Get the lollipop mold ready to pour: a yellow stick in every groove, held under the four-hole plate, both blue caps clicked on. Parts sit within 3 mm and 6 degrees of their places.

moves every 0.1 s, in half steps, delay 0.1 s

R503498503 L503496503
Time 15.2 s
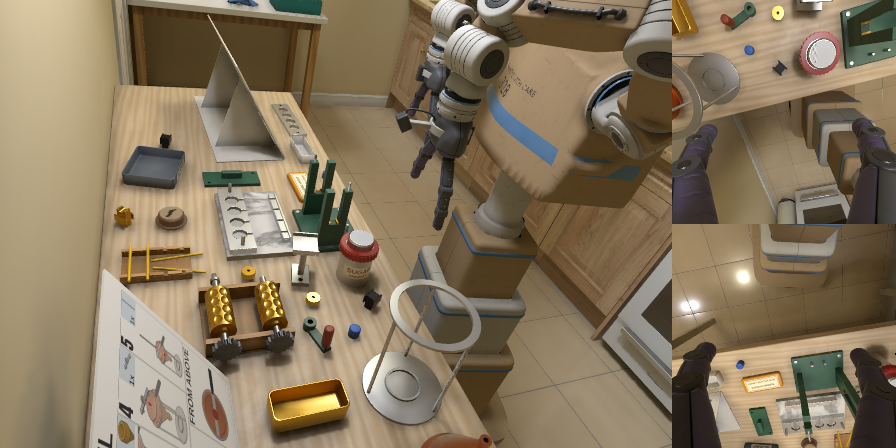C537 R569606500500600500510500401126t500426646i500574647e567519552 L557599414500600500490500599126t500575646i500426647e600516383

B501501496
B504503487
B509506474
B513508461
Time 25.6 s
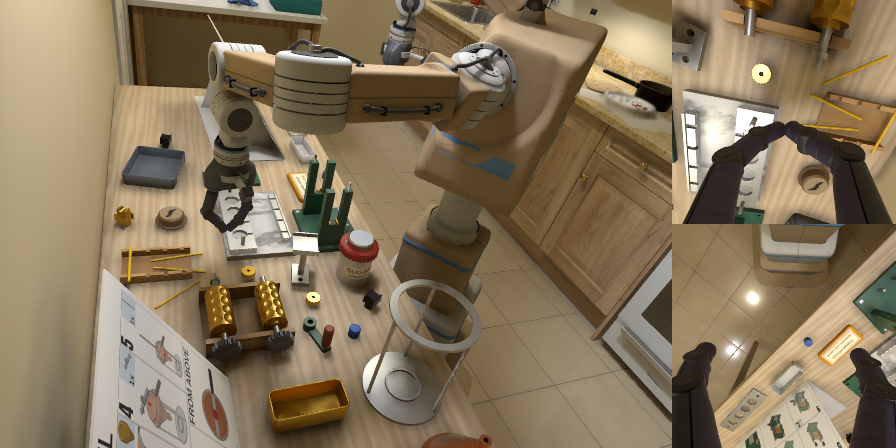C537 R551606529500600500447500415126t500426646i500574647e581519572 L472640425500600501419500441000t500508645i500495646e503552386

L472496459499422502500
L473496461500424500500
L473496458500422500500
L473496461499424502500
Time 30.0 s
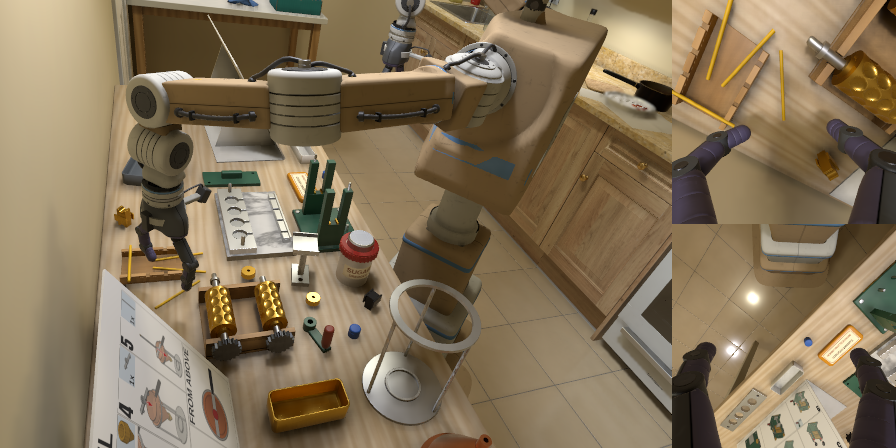C537 R551606529500600500447500415126t500426646i500574647e581519572 L452646398500600500581500441069t500548646i500463639e502557387

Lt500492491i500510496
Lt500490489i500510499
Lt500489489i500512500
Lt500491493i500505500
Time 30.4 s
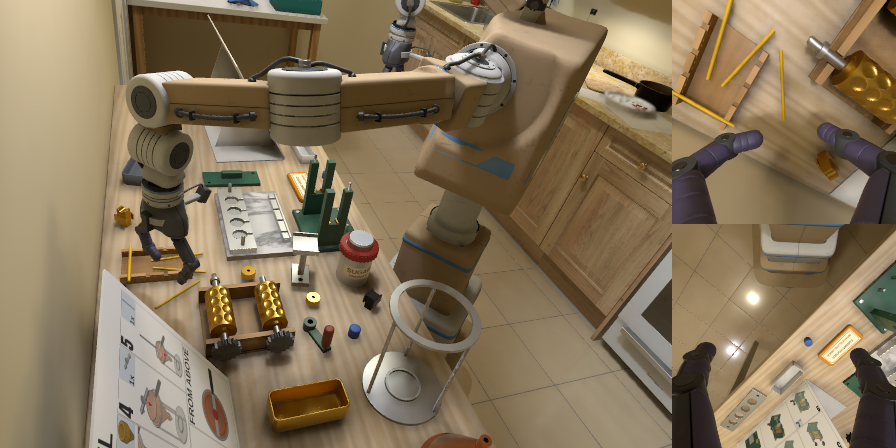C537 R551606529500600500447500415126t500426646i500574647e581519572 L452646398500600500581500441041t500535635i500477631e502557387

Lt500493496i500505500
Lt500495499i500503500
Lt500495500
Lt500492500i500502500
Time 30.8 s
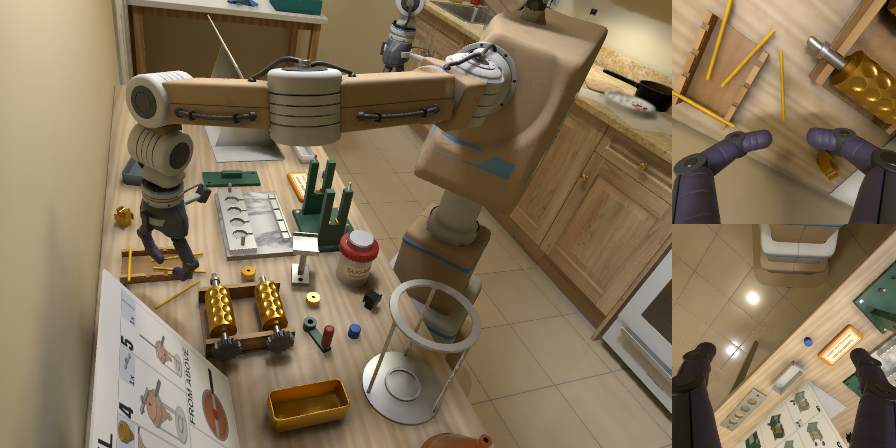C537 R551606529500600500447500415126t500426646i500574647e581519572 L452646398500600500581500441027t500527630i500483631e502557387

Lt500494500
Lt500495500
Lt500496500
Lt500496500
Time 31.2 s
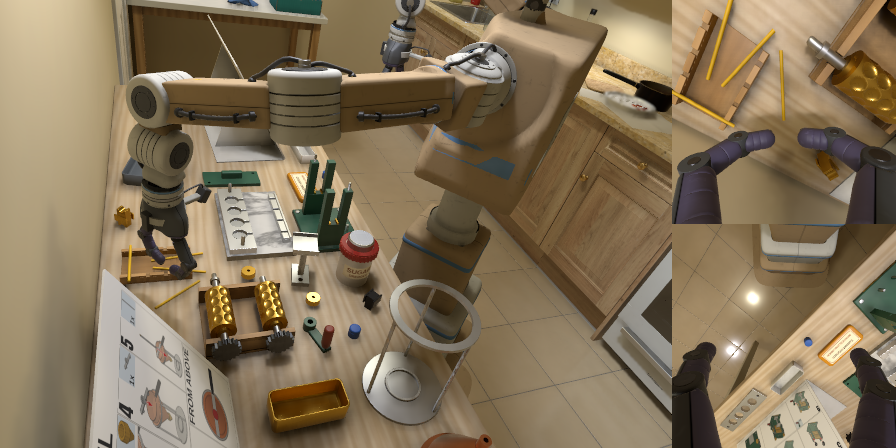C537 R551606529500600500447500415126t500426646i500574647e581519572 L452646398500600500581500441018t500519630i500485631e502557387

Lt500500499i500503499
Lt500498500i500501500
L504506501t500499500
L504528501i500499500
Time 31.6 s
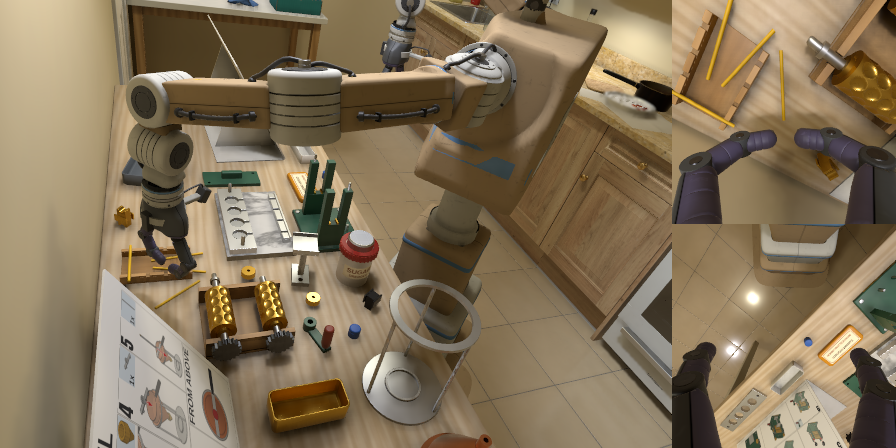C537 R551606529500600500447500415126t500426646i500574647e581519572 L452646398500600500581500441013t500516630i500486630e502557387

L504544501
L504552501
L503540500
L504522501500502500500
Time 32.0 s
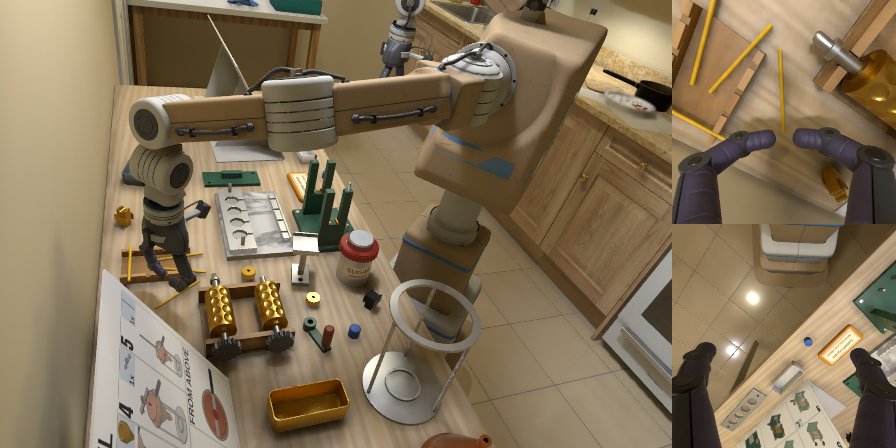C537 R551606529500600500447500415126t500426646i500574647e581519572 L452656398500600500581500441014t500516630i500485630e501561389

hold
hold
hold
L500516500500498500500
L499538502
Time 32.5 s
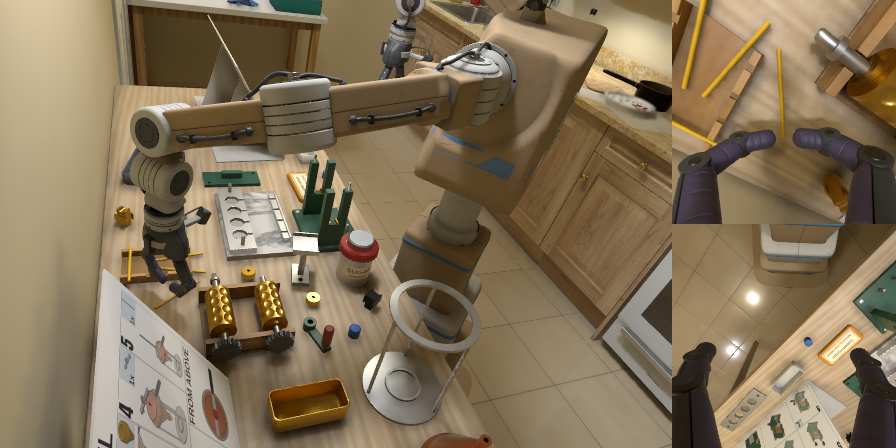C537 R551606529500600500447500415126t500426646i500574647e581519572 L452657398500600500580500440014t500516630i500485630e500563391

L500544503
L502534501
L503522500500500503500
L504510501
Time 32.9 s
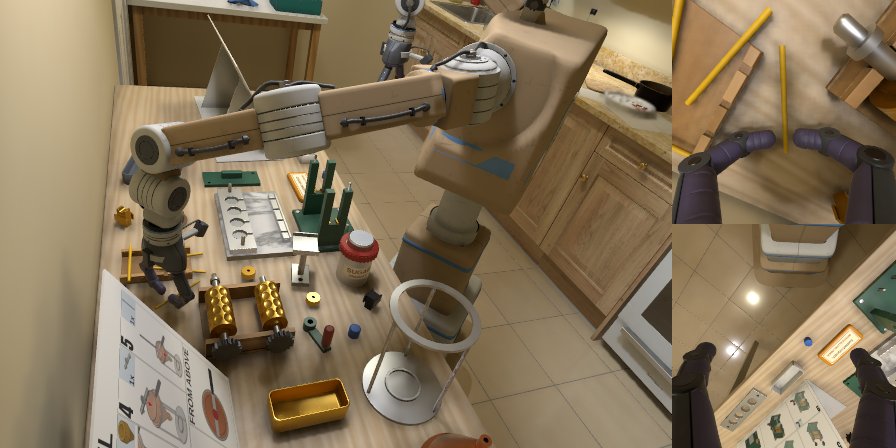C537 R551606529500600500447500415126t500426646i500574647e581519572 L451666398501600500581499441014t500516630i500485630e498567394

L506502500
L504498501
hold
Lt500495500i500505500
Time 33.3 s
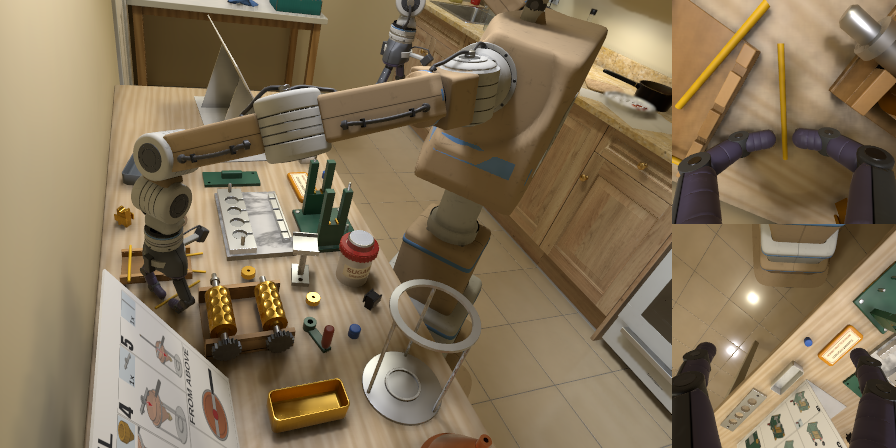C537 R551606529500600500447500415126t500426646i500574647e581519572 L452668398500600500581500441014t500515630i500485630e499568394

hold
hold
Lt500497500i500505500
Lt500497500i500505500
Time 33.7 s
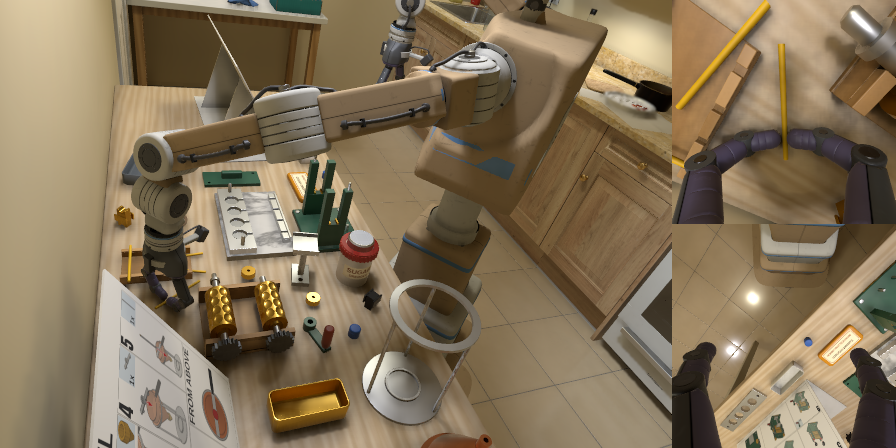C537 R551606529500600500447500415126t500426646i500574647e581519572 L452668398500600500581500441004t500510630i500490630e499568394

hold
Lt500499500i500501500
Lt500500499i500502498
Lt500498498i500504497
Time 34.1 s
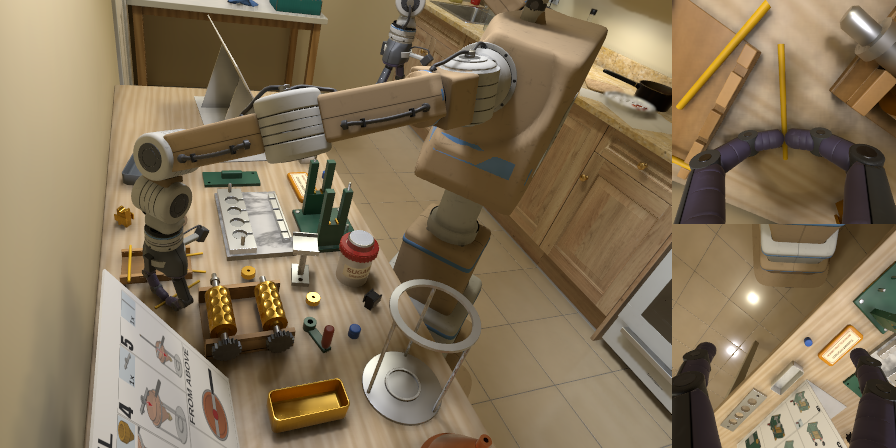C537 R551606529500600500447500415126t500426646i500574647e581519572 L452668398500600500581500441000t500509630i500492631e499568394

L504490501
L504482501i500504498
L504476501i500504499
L504476501
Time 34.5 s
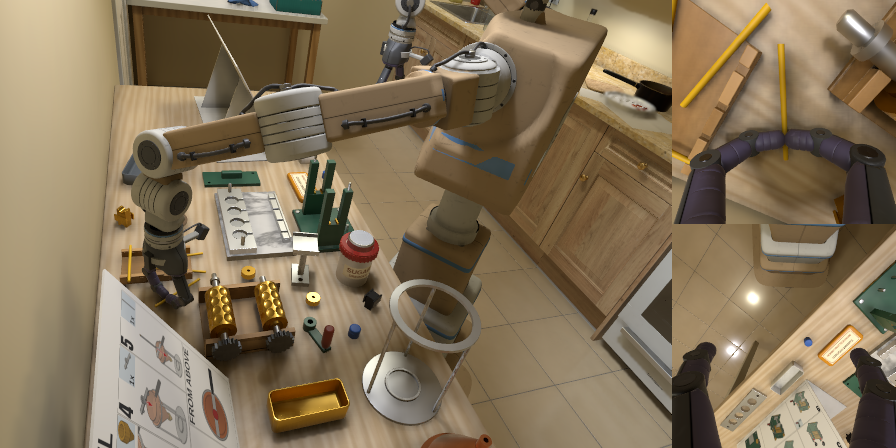C537 R551606529500600500447500415126t500426646i500574647e581519572 L452666398500600500581500441000t500509629i500494629e499567393

L504476501
L504478501
L504484498
L503492500
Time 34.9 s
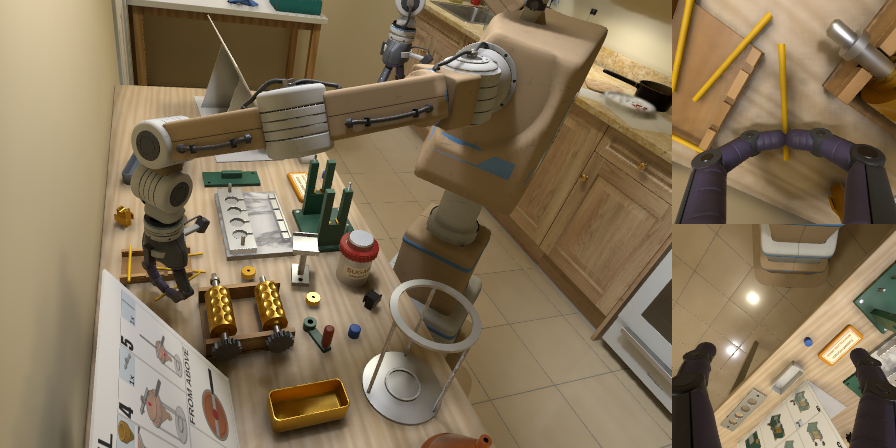C537 R551606529500600500447500415126t500426646i500574647e581519572 L452662398500600500581500441000t500509629i500494630e500565392

hold
hold
L504468501e498482499
L504438501500504500500e502466491
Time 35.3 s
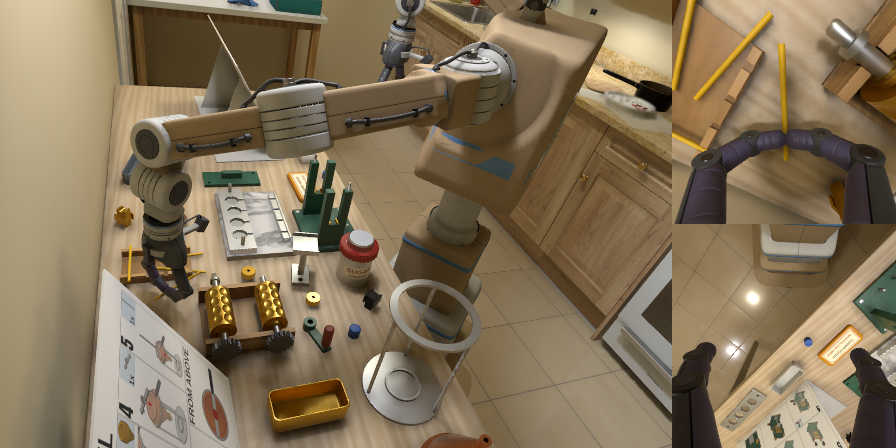C537 R551606529500600500447500415126t500426646i500574647e581519572 L452662398500600500581500441000t500509629i500494630e499565392

L509424505500526500500
L512432508498552499500
L517442517498570499500
L525450527498576499500
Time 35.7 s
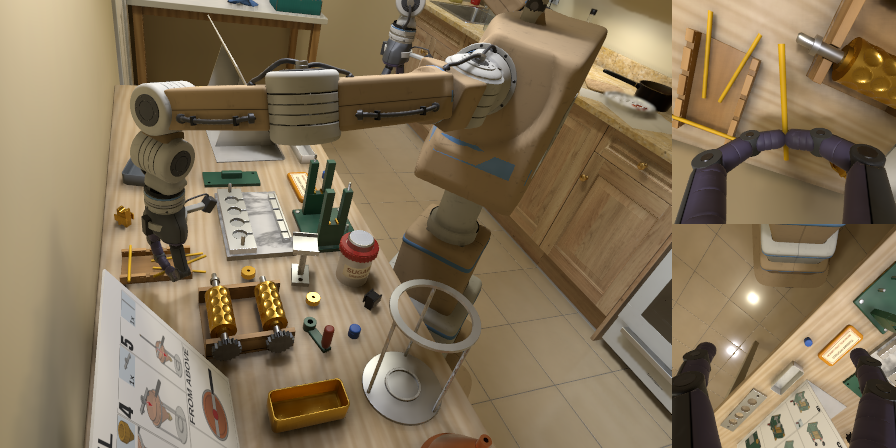C537 R551606529500600500447500415126t500426646i500574647e581519572 L453647400499600500559500419000t500509629i500494630e502556387

L532460536498578499500
L536470541498576499500
L537480546501578498500
L540484545501578498500
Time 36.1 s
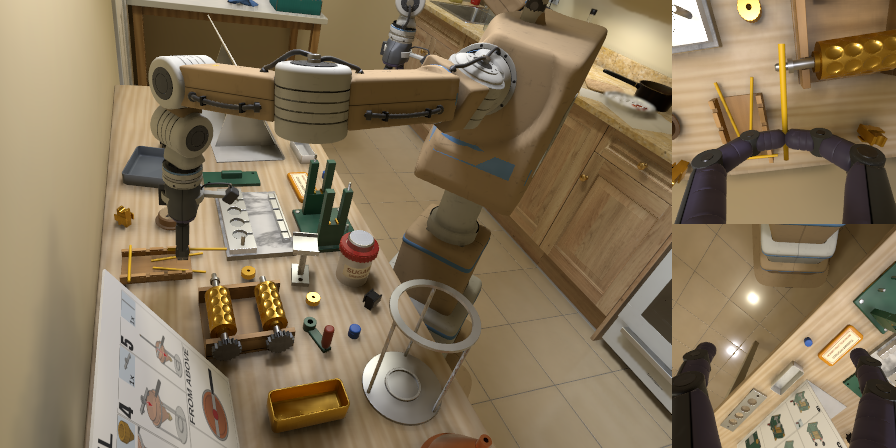C537 R551606529500600500447500415126t500426646i500574647e581519572 L458641407499600499514499401000t500509629i500494630e503554385

L540490545501576498500e501488498
L540494545500576500500
L540496548498576499500
L542496547500578497500
